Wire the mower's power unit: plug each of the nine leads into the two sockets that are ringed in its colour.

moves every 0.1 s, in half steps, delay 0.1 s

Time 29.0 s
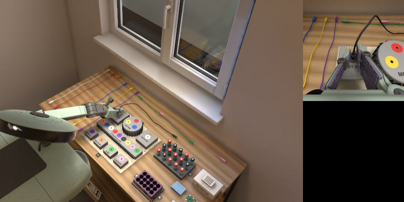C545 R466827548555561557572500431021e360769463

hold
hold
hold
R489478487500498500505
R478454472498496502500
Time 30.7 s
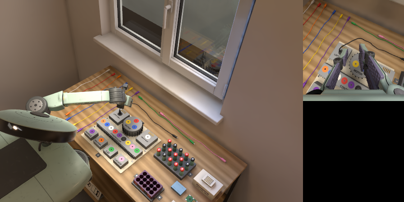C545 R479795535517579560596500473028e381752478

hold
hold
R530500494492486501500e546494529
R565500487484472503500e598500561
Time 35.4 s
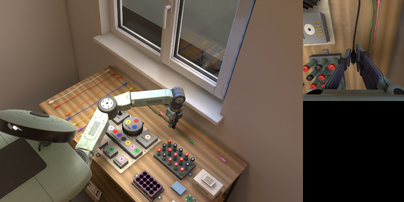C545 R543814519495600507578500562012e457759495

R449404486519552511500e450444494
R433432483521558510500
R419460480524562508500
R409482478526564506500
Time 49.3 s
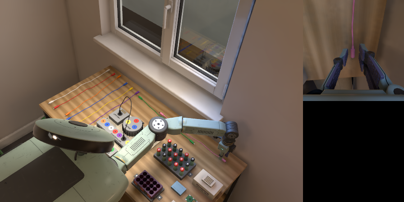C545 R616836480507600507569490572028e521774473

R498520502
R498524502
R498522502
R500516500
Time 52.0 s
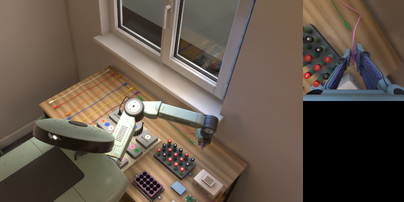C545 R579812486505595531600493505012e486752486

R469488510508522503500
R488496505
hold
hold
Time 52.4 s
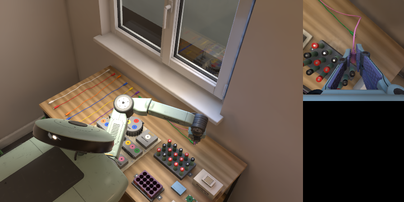C545 R573810488508593535599495491012e480751486

hold
hold
B499501500
B493502500
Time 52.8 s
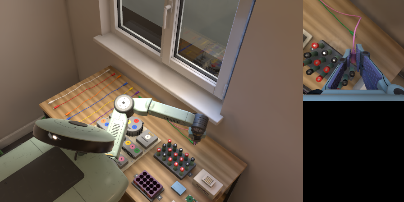C545 R573810488508593535599495491012e480751486

B481504501
B466506501
B453509501
B445510501
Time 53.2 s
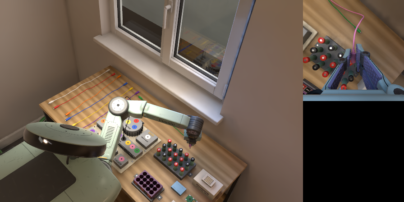C545 R565810482508594535600495491012e474751482

B442511502
B440512502
B442512502
B447510502
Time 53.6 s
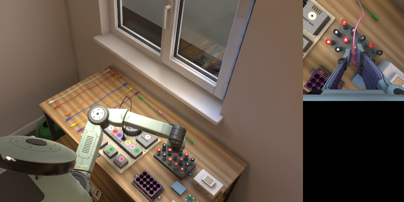C545 R540810466508593535600495492012e447751464

B458508501
B468506501
B483503500
hold
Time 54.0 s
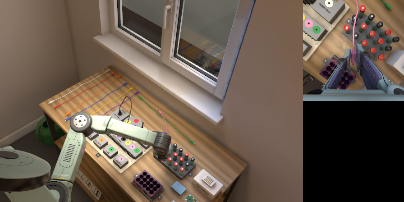C545 R528810458508593535600494492012e435751456

hold
hold
hold
hold
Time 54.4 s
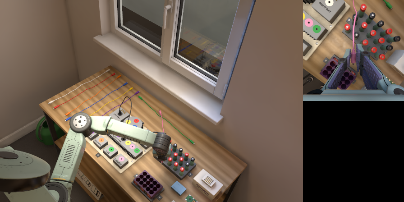C545 R529810458508593535600495492012e436751456

hold
hold
hold
R478480502506514500500e469512510
R453458507512530499500e433510513
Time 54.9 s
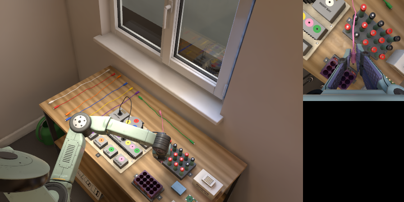C545 R529810458508593535600495492012e436751456

R431440511518542497500e399494507
R421430510520548495500
R415430512520552495500
R411434514521554493500
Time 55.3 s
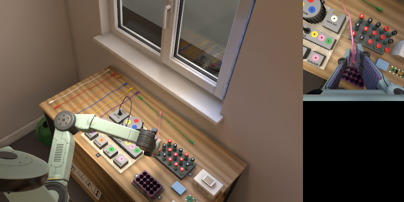C545 R515798460521588542593495464012e416750457

R407448515519554489500
R399460515519554487500e329570456
R393480516517556485500e326602438
R390500518515558483500
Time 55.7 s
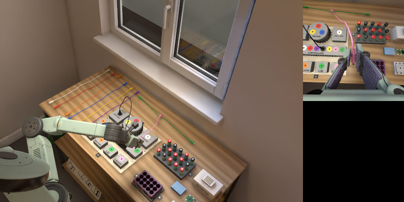C545 R492786463547578541567498426012e372764447

R398532519513556481500
R415562514509552481500
R439590510507544482500
R467604508505532486500
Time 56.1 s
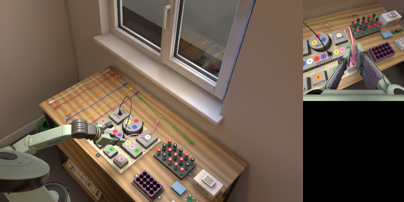C545 R473792466569568526537499407012e353793432

R490614505503520492500
R506614504502512496500
R534588506
R553554510
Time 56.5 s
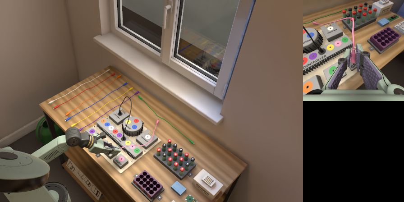C545 R470816467578561515520500402012e352820419

R553528510
R543512509
R522502506
R508500503
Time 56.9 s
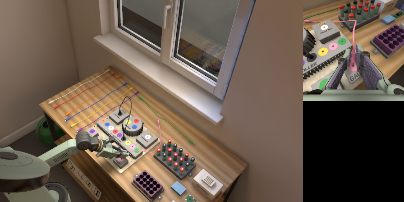C545 R480824469578561515519500402012e358822425

R500498500
hold
hold
R496508500
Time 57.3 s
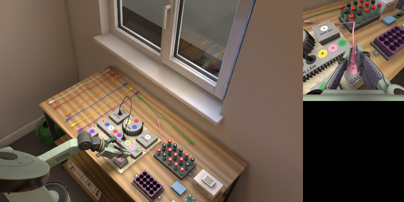C545 R481824469577561515520500402012e358822425

R492514499
R492514499
R494510500
R494506498
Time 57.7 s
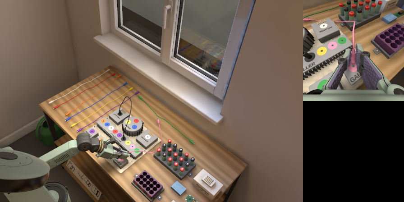C545 R480826469578561516520500402012e358824423

R492504497
R492502499
R490500499
R488500499
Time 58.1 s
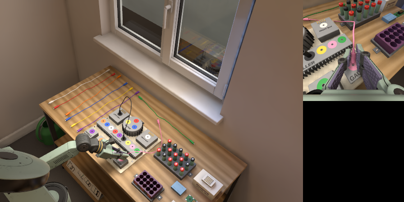C545 R479826469578561516520500402012e357824422

R486500497
R484500497
R484502499
R486504499498500504497
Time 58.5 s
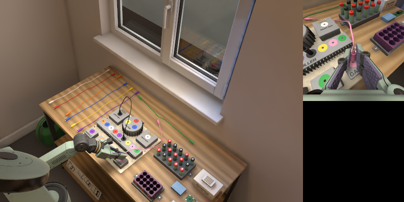C545 R476826468578561516520500402012e356824420

R486504497
R490504499500500502500
R496504500
hold
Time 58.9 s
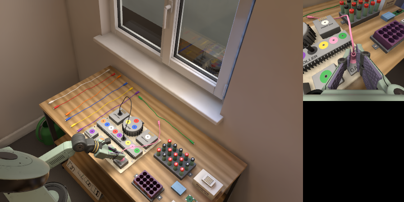C545 R474826468578561515520500402012e354824418

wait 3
R500504500500500502494
R500504500500500502494
R500504500500500502494
hold
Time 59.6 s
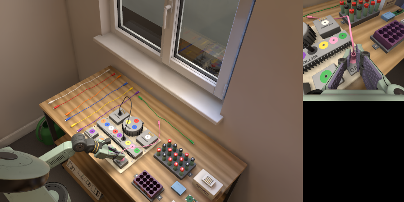C545 R474826468578561516520500402012e354824418

R500506500
R500510500
R500514500
R500516500
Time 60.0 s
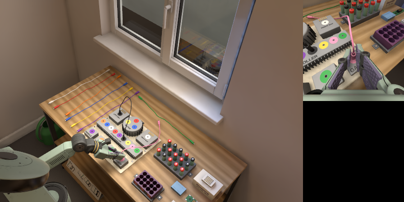C545 R474826468578561516520500402011e354824418

R500518500
R500520500
R500520500
R500514500
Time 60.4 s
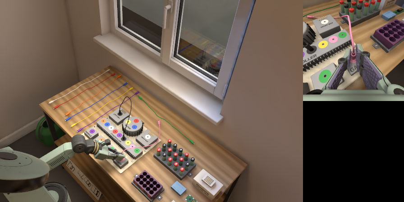C545 R474827468578560516520500402011e354826417

R500510500
R500504500
R500502500
hold
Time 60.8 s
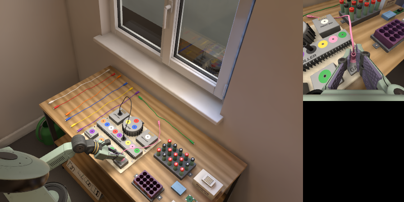C545 R474827468578561516520500402011e354825418

hold
R500500500500500500500
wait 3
R500500500500500500511
hold
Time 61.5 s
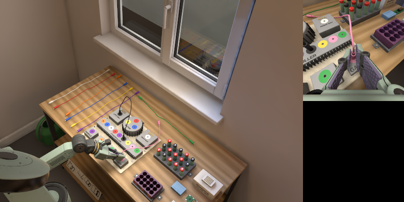C545 R474827468578561516520500402011e354825418

hold
hold
hold
hold
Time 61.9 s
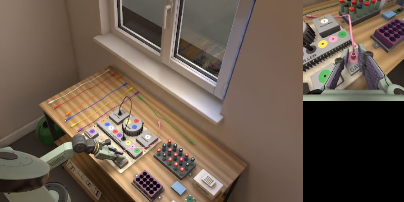C545 R474827468578561516520500402023e354825418

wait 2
R480476497500500500505
R460446493
R454418493500504502500
R464400497498508504500
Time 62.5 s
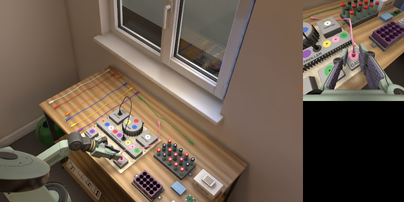C545 R469820467577561516520500402028e352822417

R484388503498510506500
R500384506500512506500
R507380509500514506500
R513384513499516508500
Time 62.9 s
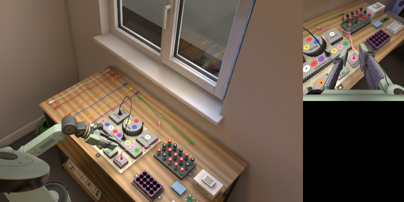C545 R466795468576565509512500401028e350805425

R526392524499526514500
R540406535501538520500
R553438546502548526500
R560472552506552528500
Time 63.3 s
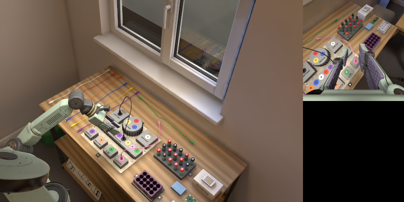C545 R472773474567574493489500401028e362782442

R557492548508550527500
R547498539509542521500
R527502522505522512500
R509504511504508504500
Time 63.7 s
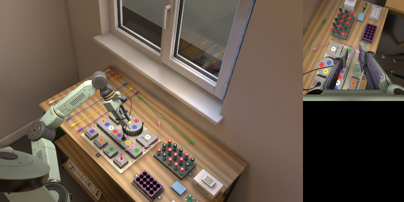C545 R483771483547585476456499410028e390767456

hold
hold
hold
hold
B504501500
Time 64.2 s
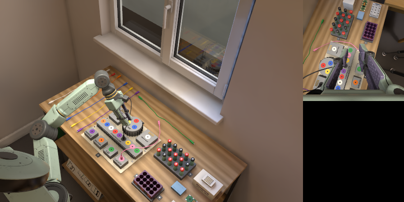C545 R483771483547585477455500411028e390767456

B515504499
B530507498
B544510498
B552513498
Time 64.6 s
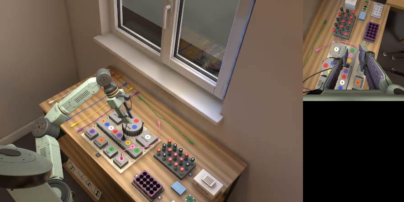C545 R486771488547585477455501411028e393767461

B553513497
B550512497
B543510498
B530507499
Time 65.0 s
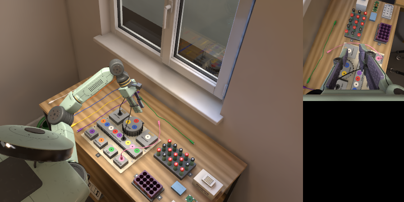C545 R501771510547585476454500411028e408767485

B514504499
R496494494
hold
hold
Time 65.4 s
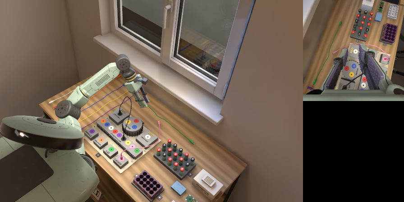C545 R504771515546585476454500411028e410767489

hold
hold
hold
R517500517505518508500e540476507
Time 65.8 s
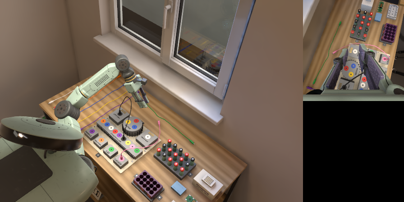C545 R503771514547585476454500411028e410767488

R537500537511536517500e586442510
R555500548516548523500e626432509
R558500554522556524500e650440503
R560504558529562522500
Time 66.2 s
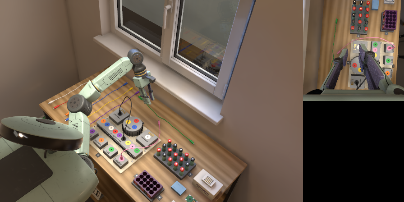C545 R512771522528592473432500427028e426758490

R560514556531560520500
R555542550531556518500
R543574541527548514500
R528602532520536507500
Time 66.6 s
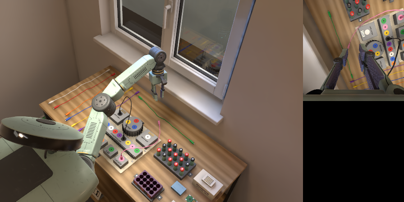C545 R524780534504599487406500465028e458753487

R517616519514524503500
R509622511512516501500
R507620509510514501500
R509618509508514501500
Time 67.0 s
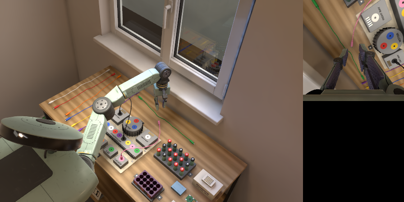C545 R527806538501600495402500480028e453765492

R509618509508514501500
R506608506506510500500
R504594504504506500500
R502570502502504500500
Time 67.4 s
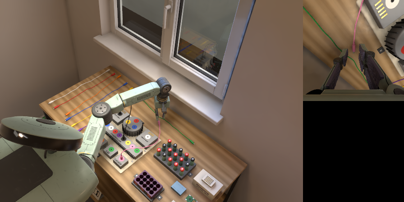C545 R528827539500600499401500487028e451774493

R502548500
R500524500
hold
hold
